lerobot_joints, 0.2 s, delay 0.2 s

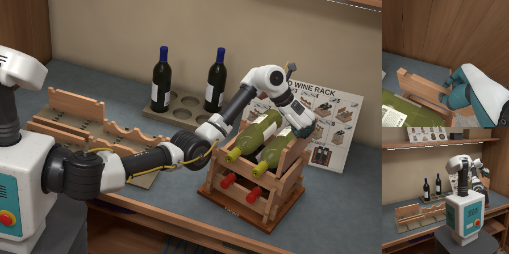R joints 73 42 49 -23 -99 72, 464 -714 329, 20 -14 -97, -40 -91 5, 2, tips 15 34 124, 16 58 125, 7 44 66, -10 41 58, -21 39 55. Torso joints 326. Base. Camera -824 -548 1262, 79 11 -61, 21 -97 10
{"j1.pos": 73.3, "j2.pos": 41.5, "j3.pos": 48.6, "j4.pos": -23.0, "j5.pos": -99.4, "j6.pos": 72.2, "grip.pos": 2, "thumb_x.pos": 15.2, "thumb_y.pos": 33.9, "thumb_z.pos": 123.8, "index_x.pos": 15.8, "index_y.pos": 58.2, "index_z.pos": 125.0, "middle_x.pos": 6.8, "middle_y.pos": 43.5, "middle_z.pos": 66.0, "ring_x.pos": -9.6, "ring_y.pos": 40.8, "ring_z.pos": 57.9, "little_x.pos": -20.6, "little_y.pos": 39.2, "little_z.pos": 54.6, "t1.pos": 326.2, "forward.pos": 0.0, "left.pos": 0.0, "turn_left.pos": 0.0}

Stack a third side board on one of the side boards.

{"j1.pos": 71.7, "j2.pos": 41.7, "j3.pos": 49.0, "j4.pos": -21.8, "j5.pos": -99.6, "j6.pos": 74.8, "grip.pos": 0, "thumb_x.pos": 16.3, "thumb_y.pos": 43.8, "thumb_z.pos": 120.9, "index_x.pos": 16.8, "index_y.pos": 49.1, "index_z.pos": 121.8, "middle_x.pos": 6.7, "middle_y.pos": 43.5, "middle_z.pos": 65.8, "ring_x.pos": -9.8, "ring_y.pos": 41.1, "ring_z.pos": 57.6, "little_x.pos": -20.3, "little_y.pos": 38.9, "little_z.pos": 54.5, "t1.pos": 326.2, "forward.pos": 0.0, "left.pos": 0.0, "turn_left.pos": 0.0}
